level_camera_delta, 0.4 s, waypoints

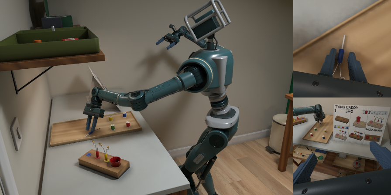R 107 301 1843, -76 42 -50, -61 -16 78, 110. L -342 650 1235, -23 87 -44, -89 0 46, 26. Base. Camera 1536, -1 36 93, 100 4 0

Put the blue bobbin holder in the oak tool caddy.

R500500500 L499515500500500500500 B500500500
